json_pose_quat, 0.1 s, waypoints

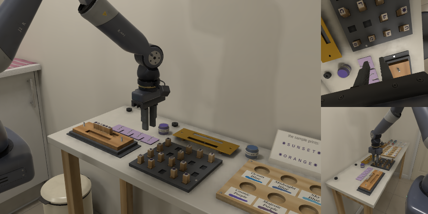R 521 -130 84, 0 0 -100, -99 -13 0, 26. Camera -95 -801 493, 66 66 -36, 71 -70 1
{"arm": {"position": [0.521, -0.130, 0.084], "rotation": [0.000, -0.752, 0.659, -0.001], "gripper": 0.026}}

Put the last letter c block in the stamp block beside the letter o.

{"arm": {"position": [0.541, -0.176, 0.085], "rotation": [0.000, -0.753, 0.658, -0.002]}}
